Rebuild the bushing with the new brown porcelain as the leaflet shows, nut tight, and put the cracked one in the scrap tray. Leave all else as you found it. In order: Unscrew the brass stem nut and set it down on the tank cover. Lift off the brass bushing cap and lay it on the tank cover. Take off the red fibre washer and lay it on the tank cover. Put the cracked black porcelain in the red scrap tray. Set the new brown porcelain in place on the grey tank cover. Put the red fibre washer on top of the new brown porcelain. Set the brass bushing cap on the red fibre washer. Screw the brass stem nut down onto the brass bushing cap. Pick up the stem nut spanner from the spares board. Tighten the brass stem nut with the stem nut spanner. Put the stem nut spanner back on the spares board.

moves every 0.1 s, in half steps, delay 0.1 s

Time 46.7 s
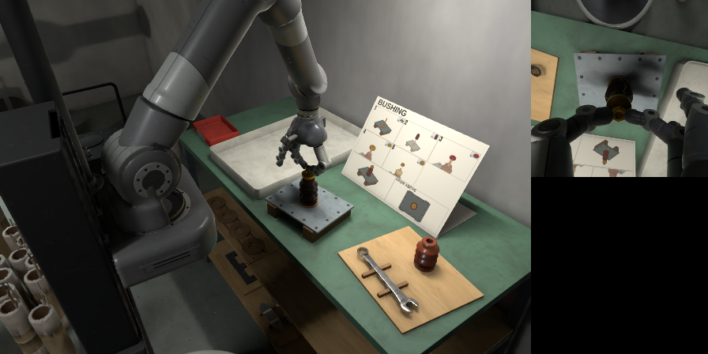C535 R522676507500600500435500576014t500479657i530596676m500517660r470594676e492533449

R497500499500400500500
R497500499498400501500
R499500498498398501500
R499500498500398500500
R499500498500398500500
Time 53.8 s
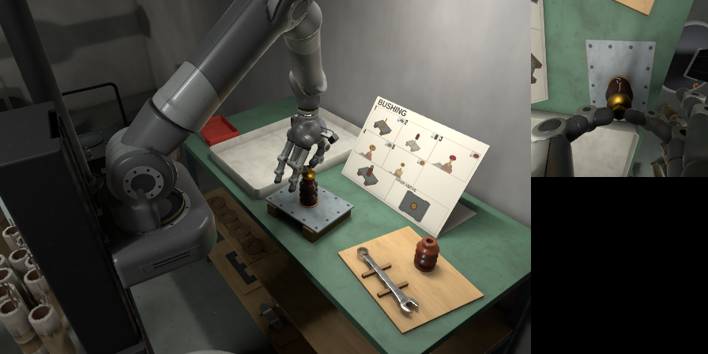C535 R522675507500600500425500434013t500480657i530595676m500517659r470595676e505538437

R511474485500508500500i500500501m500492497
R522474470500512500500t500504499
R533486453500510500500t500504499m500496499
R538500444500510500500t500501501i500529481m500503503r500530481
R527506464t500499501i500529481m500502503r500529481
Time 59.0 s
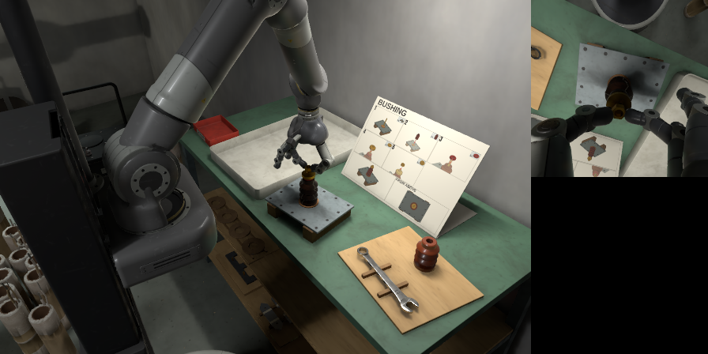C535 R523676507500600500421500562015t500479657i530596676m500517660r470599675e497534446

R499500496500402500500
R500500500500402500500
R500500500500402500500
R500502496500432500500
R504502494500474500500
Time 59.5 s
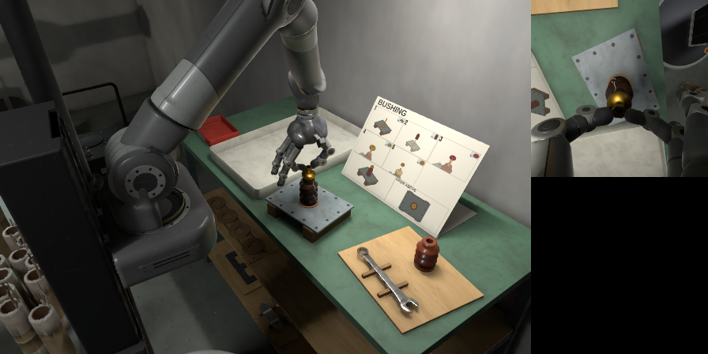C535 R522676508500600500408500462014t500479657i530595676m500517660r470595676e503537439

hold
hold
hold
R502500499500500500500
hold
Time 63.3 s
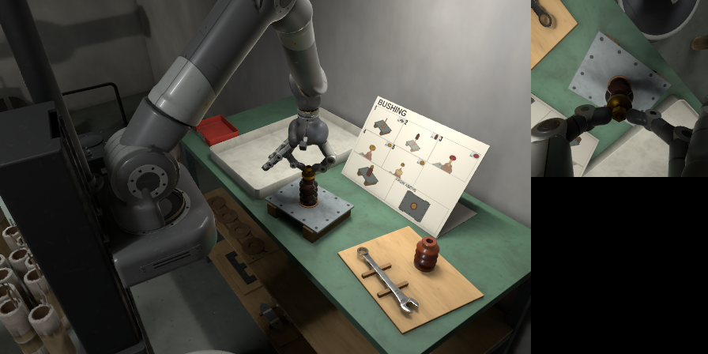C535 R522676507500600500404500528017t500478658i530624657m500519660r470622660e499535443

Rt500499499m500498499
Rt500502498i500498502m500495497r500501499
Rt500504497i500493506m500492495r500496503
R500500500500498500500t500505497i500491508r500493506
R500498500500486500500t500506497i500491507m500491496r500492506
R500498500500472500500i500491507r500495504
R500496500500466500500i500494504r500496503
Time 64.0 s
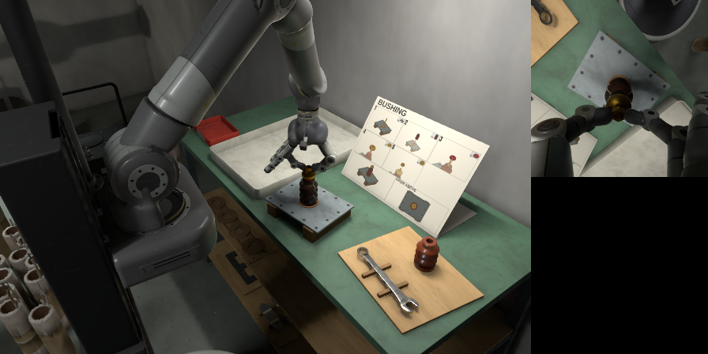C535 R522676507500600500403500523014t500479657i530615665m500516659r470613666e499535443

R500496500500466500500i500497502r500496503
R500496500500466500500r500497502
R499498498500466500500i500497502
R499498496500466500500
R499498496500470500500t500505498
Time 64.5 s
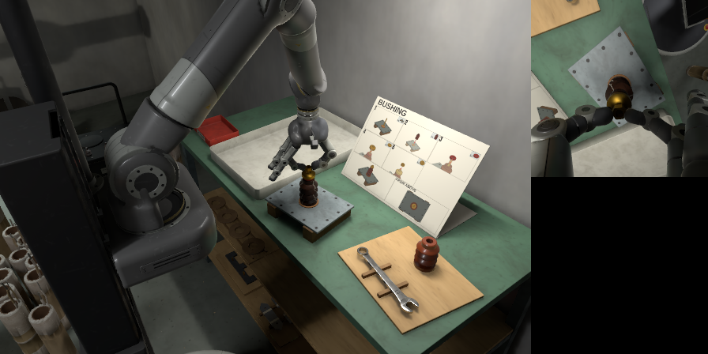C535 R522676507500600500400500494015t500479657i530608670m500517660r470608671e502536441

R500498496500482500500t500506498m500490495
hold
hold
Rt500505498
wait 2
R500500500500500500500
hold
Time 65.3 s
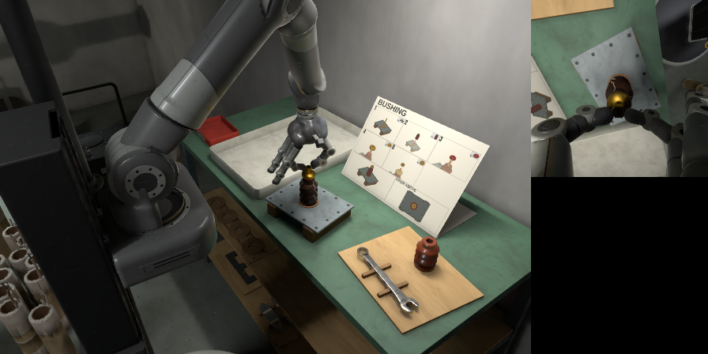C535 R522675507500600500403501476015t500479657i530606672m500517661r470606672e502536440

hold
R501500497
Rt500503499m500494497r500501499
Rt500501500m500499500r500501500
Rt500499500m500501500r500501500
Rt500497500m500502500
Rt500496500m500503499
hold
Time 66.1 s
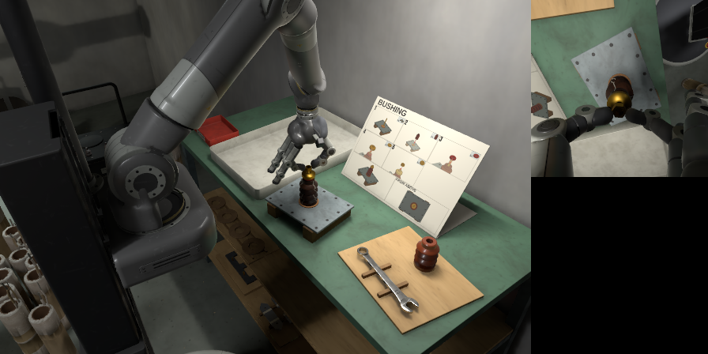C535 R522675507501600500403501476018t500478657i530606672m500519661r470606672e502536440

Rm500502500
Ri500504497m500502500r500505496
Ri500510493r500512491
Rt500500501i500511492r500510493
R500500500500506500500i500511492r500517487
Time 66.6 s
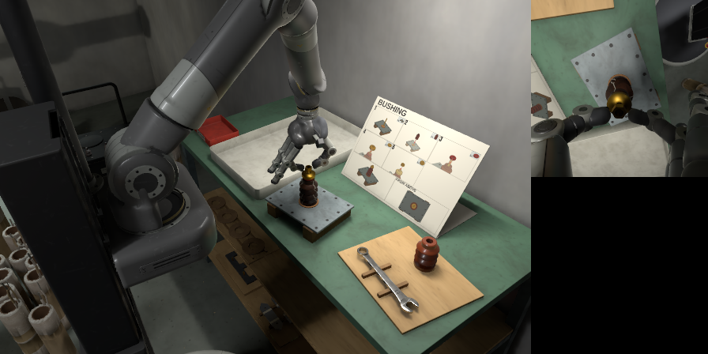C535 R522676507500600500403500476024t500475657i530612667m500522661r470607671e502536440

R501502497500520500500i500509493
R500504496500536500500i500507494r500508494
R499504498500552500500i500504496r500505496
R498504501500558500500i500503497r500505496
R500502500500548500500i500504496r500504496
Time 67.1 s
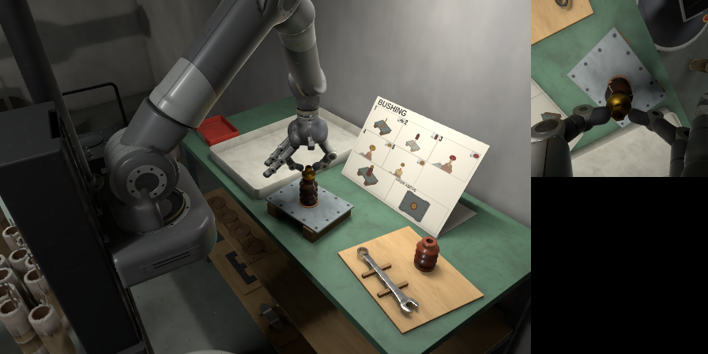C535 R522676507500600500400500508024t500475658i530621660m500522661r470621660e501536442

R500500500500530500500i500503497r500503497
R502500499500514500500i500503497
hold
Ri500503497
hold
Rt500505500i500505495m500494500
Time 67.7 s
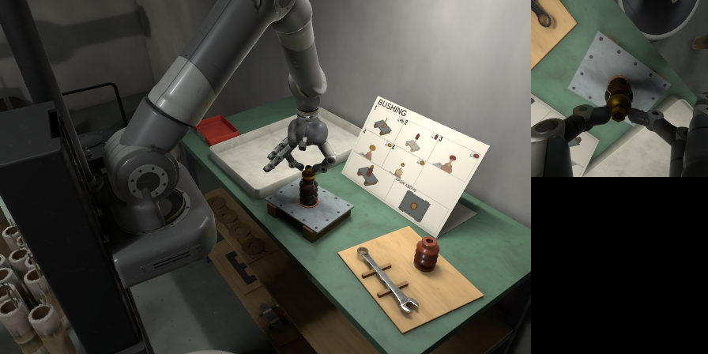C535 R522677507500600500404500528024t500475658i530619662m500522661r470624657e499535443

hold
Rt500505500m500494500
Rt500499499m500494499
R498500501t500501498i500505496m500495497r500499501
Rt500505496i500501499m500490494r500493506
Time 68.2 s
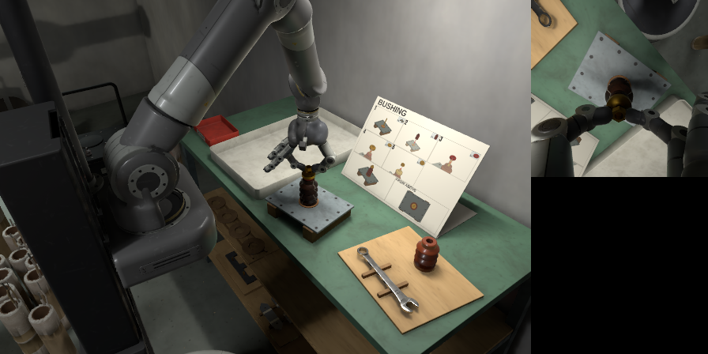C535 R522677507500600500404500528016t500478658i530619662m500517661r470624657e499535443

Rt500510495i500497503m500486491
Ri500493506r500492506
Rt500510496i500493505m500486493r500492506
Ri500493505r500492506
Rr500492505
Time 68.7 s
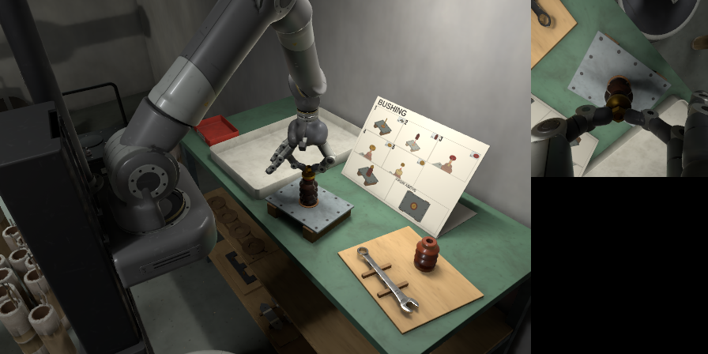C535 R522677507500600500404500528013t500479657i530611668m500516660r470614666e499535444

Rr500492505
Ri500501499r500492505
Rr500492505
Rr500492504
R500498500
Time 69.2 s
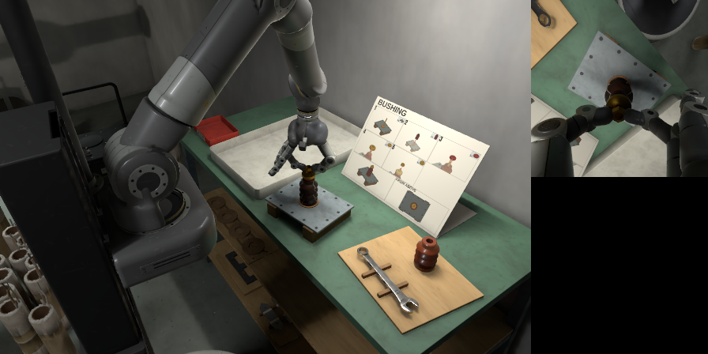C535 R522677507500600500404500528013t500479658i530604673m500516660r470602673e499535444

R500496500
Rm500485492r500497501
R500496500
R500494500
hold
hold
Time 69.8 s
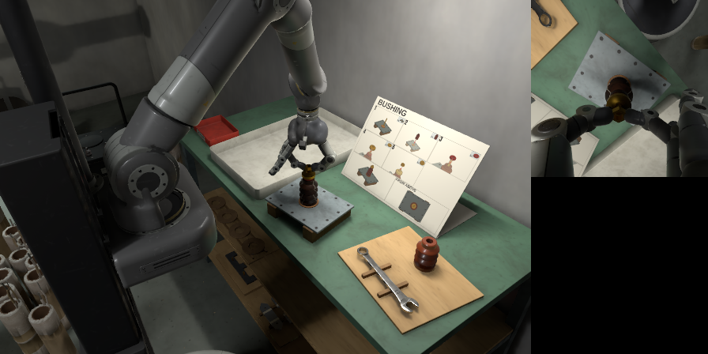C535 R522676507500600500404500528013t500480658i530603673m500516660r470595676e499535443

hold
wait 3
R500492500500496500500
R500482500500492500500
R501476497500484500500
R505476490500474500500
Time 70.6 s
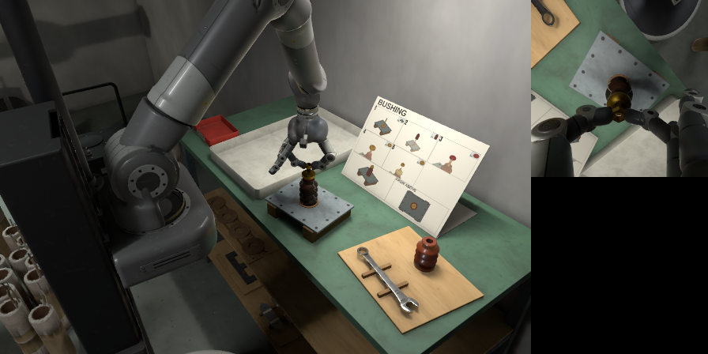C535 R522674507500600500403500525013t500480658i530603673m500516660r470595676e498534442

R518484474500468500500
R529494459498466501500
R537502447498464501500
R537506447501462502500
R534514450500464500500
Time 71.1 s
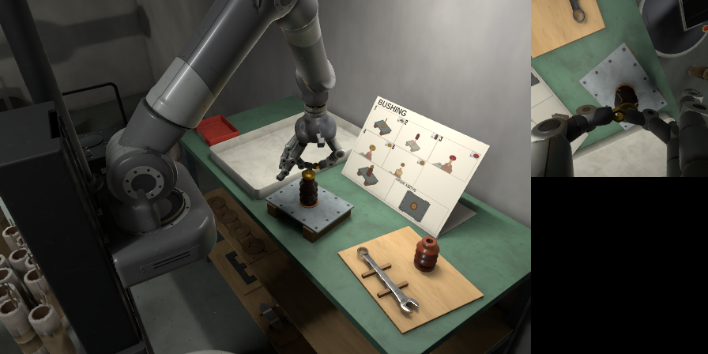C535 R528671499500600500400500494013t500480658i530603673m500516660r470595676e501532434

R531524458500464500500
R521542472500464500500
R513564484500466500500
R504582494500470500500
R500594500499474498500
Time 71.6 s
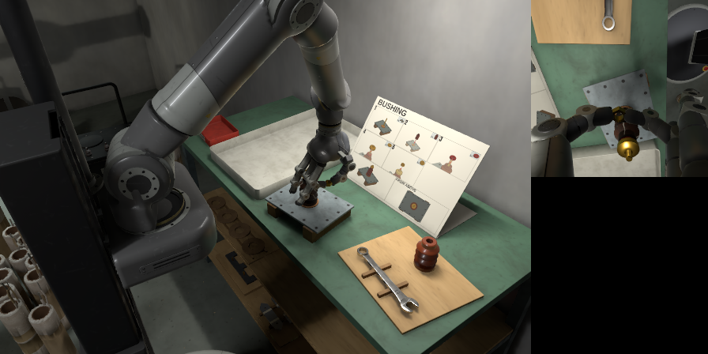C535 R535679489500600500407500463013t500480658i530603673m500516660r470595676e509538428

R500594500499486498500
R499586498
R499564498
R498540501
R500516500
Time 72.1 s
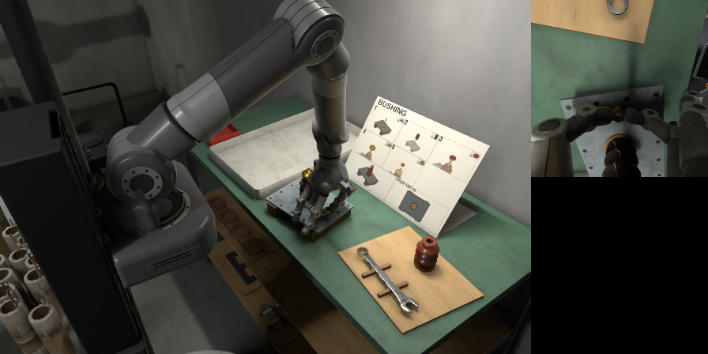C535 R535703488500600499414499449013t500480658i530603673m500516660r470595676e518553436

R500504500
hold
hold
Rt500504498i500503498m500492496
Rt500501500i500501500m500499500
Rt500498500m500501500
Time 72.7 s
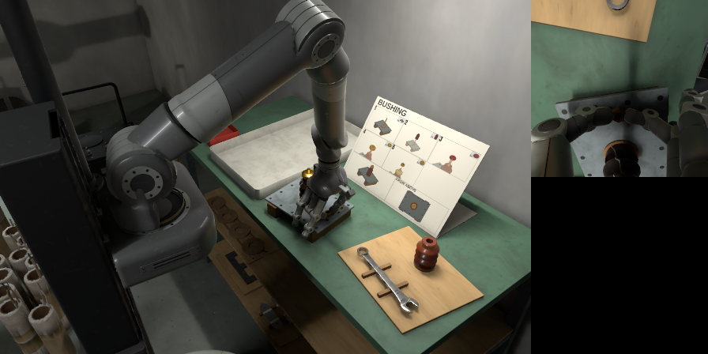C535 R535707489500600500414500449013t500480658i530603674m500516660r470595676e518555437

Rt500497500m500502500
Rt500496500i500500501m500503500
Rt500492500i500506496m500509500r500508496
Rt500485501i500510493m500519499r500516491
Rt500488501i500514491m500520499r500517490
